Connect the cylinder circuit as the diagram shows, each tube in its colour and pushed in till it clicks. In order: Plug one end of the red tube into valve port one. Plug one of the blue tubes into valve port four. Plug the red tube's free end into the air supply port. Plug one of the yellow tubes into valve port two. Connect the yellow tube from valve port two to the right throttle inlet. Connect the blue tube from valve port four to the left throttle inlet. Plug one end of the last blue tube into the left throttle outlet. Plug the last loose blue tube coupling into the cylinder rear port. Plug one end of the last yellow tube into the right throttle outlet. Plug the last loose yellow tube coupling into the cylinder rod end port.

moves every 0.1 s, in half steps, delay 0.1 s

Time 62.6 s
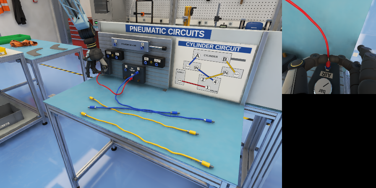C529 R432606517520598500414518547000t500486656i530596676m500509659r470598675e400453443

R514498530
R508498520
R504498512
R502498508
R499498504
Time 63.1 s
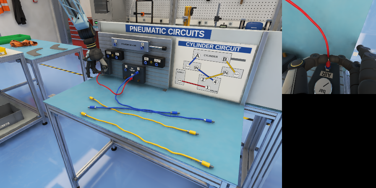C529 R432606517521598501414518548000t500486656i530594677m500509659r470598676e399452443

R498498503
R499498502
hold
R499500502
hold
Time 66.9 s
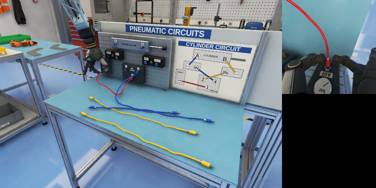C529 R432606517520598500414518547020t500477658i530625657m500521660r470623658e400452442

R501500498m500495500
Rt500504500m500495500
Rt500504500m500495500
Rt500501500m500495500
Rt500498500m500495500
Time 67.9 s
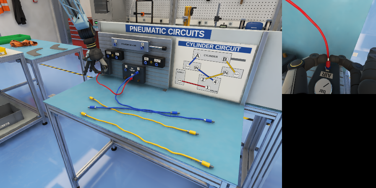C529 R432606517520598500414518547002t500484657i530621660m500510659r470621661e400452442

Rt500513493i500491506m500479487r500492506
R502500501t500514492m500477485r500496503
Rt500517490m500474482
R499500504t500519488i500495503m500470478
R502498511t500521486i500493504m500468475
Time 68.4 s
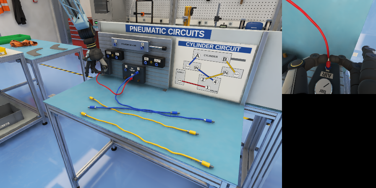C529 R432606517520598500414518547001t500485657i530607670m500510659r470609670e400452442

R507498522t500523484m500465471
R515498531
R521498540i500497501
R521498538i500497501
R523498539
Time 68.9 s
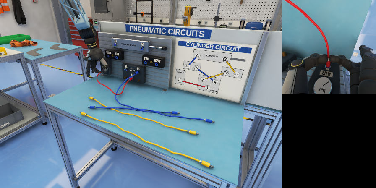C529 R433606518520598500414518548001t500486656i530600674m500510658r470608670e400454443

R516498530i500496502m500465472
R507498514
R499500504
R498500499
R498500496
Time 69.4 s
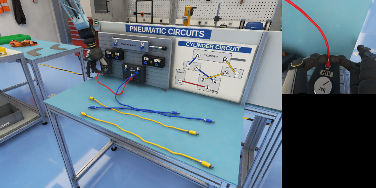C529 R432606518521598501414518548001t500486656i530595676m500510658r470608670e400453443

R497500493
R497500493
hold
hold
Rt500520486i500502499m500468475r500501499
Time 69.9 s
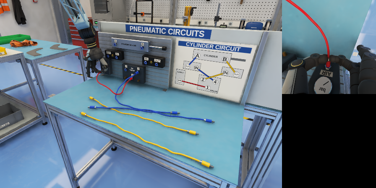C529 R432606518520598501414518547000t500486656i530595676m500510659r470608670e400452443

R498500496t500508494i500514492m500484489r500505496
R499500497t500494500i500519489m500506499r500510493
R498502499t500489501i500525483m500514501r500512491
Rt500488501m500516501
R498496499t500490502i500512490
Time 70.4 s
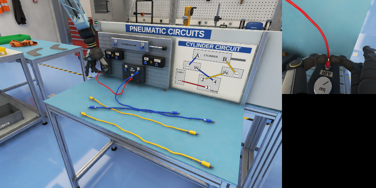C529 R432606518520598500414517547009t500482656i530613666m500514658r470613667e400452442

R494476494t500496501m500504501r500505496
R485454486i500503498r500505496
R476430470500498500500t500501500r500505496
R470422451499494502500m500499500r500505496
R474428423501482503500r500505495
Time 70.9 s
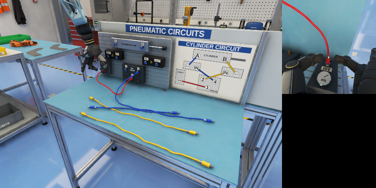C529 R429598515520598501413518547027t500473658i530626656m500524660r470619662e398444440

R481444397499470504500r500505496
R491466379498458506500
R498482375496450507500r500505496
R506496377495444508500r500502498
R510500382495442508500
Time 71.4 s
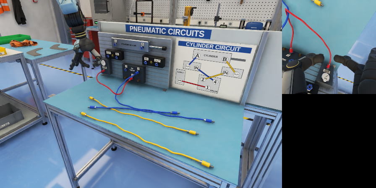C529 R425586490516599506403515521026t500474658i530625657m500524660r470624657e401421425

R511504388495442508500
R511504392495442508500r500502498
R510506397493442507500
R511506395494442506500
R511506392494442506500
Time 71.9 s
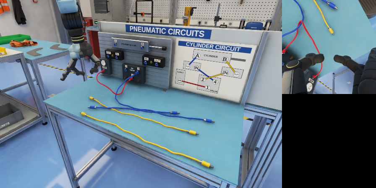C529 R427586462507600507405509470026t500474658i530625657m500524660r470623659e418413409

R510506390492444505500
R511506385492444505500
R510508382492446505500
R511508385493454503500
R510508394494464501500
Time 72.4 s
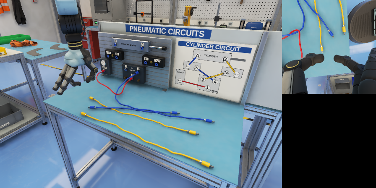C529 R430588434501600503432503427026t500474658i530625657m500524660r470623659e431410394

R507508409496474499500
R505506427496484499500
R504502457497492501500
R502500482
hold
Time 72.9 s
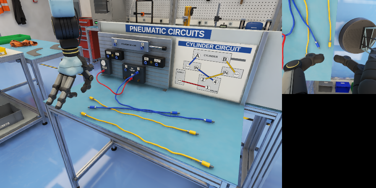C529 R431589413500600501449500414026t500474658i530625657m500524660r470623659e431407390

hold
hold
R504524498500500500500
R506546494502498501500
R504562493501496503500
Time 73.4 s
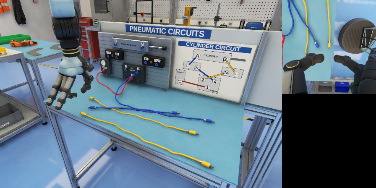C529 R432591412500600500449500414026t500474658i530625657m500524660r470623659e432408392

R505564492501496503500e465558594
R509566487502496504500e468568593
R508568491e468572589
R505568496502498501500
R501560498
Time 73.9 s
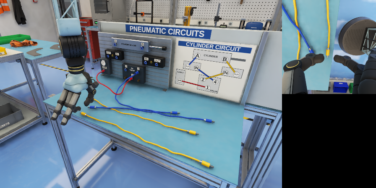C529 R433607410496600502452500412026t500474658i530625657m500524660r470623659e425423413

R500546500
R500528500
R500512500
R500504500
hold
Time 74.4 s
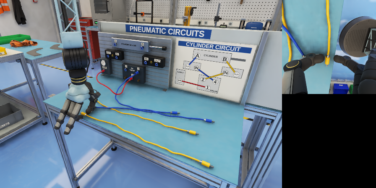C529 R433617410496600502452500412025t500474657i530625657m500523659r470623659e422435424

hold
Rt500503501m500498501r500502498
Rt500504501m500496501
hold
Rt500503501m500496501
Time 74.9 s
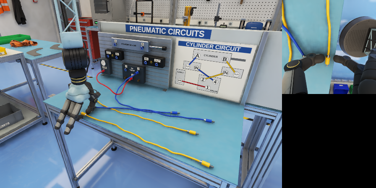C529 R433617410496600502452500412022t500476657i530625657m500522659r470622659e421435424

Rt500503501m500496501
Rm500496501
Rt500503500m500496500
Rt500503500m500496500
Rt500503500m500496500
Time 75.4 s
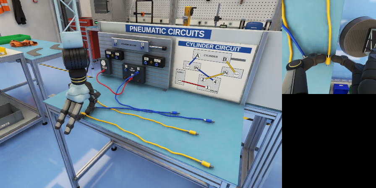C529 R433617410496600502452500412012t500480658i530625657m500516660r470622660e421435424

R498504499t500499501m500501501
Rt500507496i500498502m500487493r500501499
Rt500516490i500495505m500474482r500498502
Rt500523485i500491508m500466473r500494505
Rt500521486i500491507m500468475r500492506
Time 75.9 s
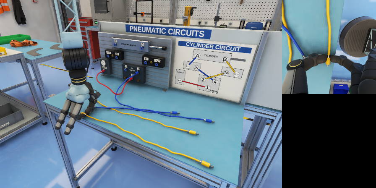C529 R433618410496600502452500412006t500482656i530623659m500512658r470621661e421435425

Rt500522486i500492506m500467474r500491507
R500502500i500492506r500493505
Ri500492505r500493505
Ri500492505r500496502
Rr500497502
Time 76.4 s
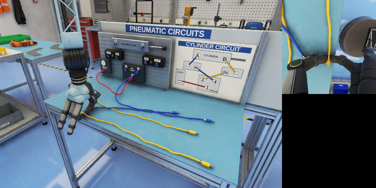C529 R433618410496600502452500412004t500484655i530610668m500512658r470610669e421435424

Ri500494504r500498501
Ri500494503r500495503
Rr500496502
R500490500
R499468502i500497501r500497501
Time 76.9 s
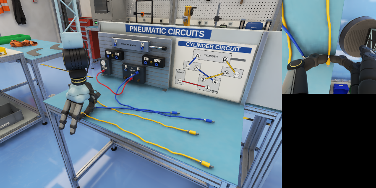C529 R433618410496600502452500412004t500484655i530600674m500512658r470604672e421435424

R501456506i500496502m500466474r500496502
R504460512e520456455
R508474517i500497501r500495502e531468456
R509480520e542474451
R508480517e556478436
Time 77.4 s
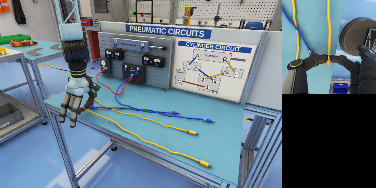C529 R434610412496600502452500412004t500484656i530596676m500512658r470599675e425426416

R508478517r500498501
R510478518e576486413
R513478528e582494410
R520480539e575502418
R524480551e556506441
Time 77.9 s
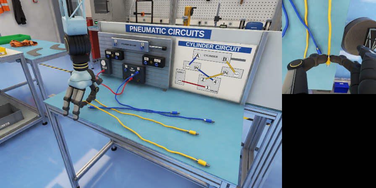C529 R437604417497600502452500412004t500484656i530595676m500512658r470595676e441421398

R522482557e542510454
R527480565e538514463
R539480587e541528470
R551480612e543540482
R555486624e537548498
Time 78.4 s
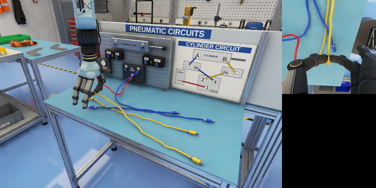C529 R444599433497600502452500412004t500484656i530595676m500512658r470595676e453425386

R553488620503506499500
R543490599509526497500
R532492576514546493500e457488551
R524494554515556488500
R518496543514558485500
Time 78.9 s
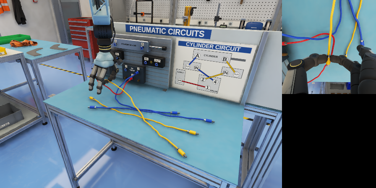C529 R456596460498600506439504421004t500484656i530595676m500512658r470595676e455432390

R514498533512554486500
R511498527510550488500
R510496525509548487500e406482575
R510496528507550486500e408490571
R511496531505550484500e416500567
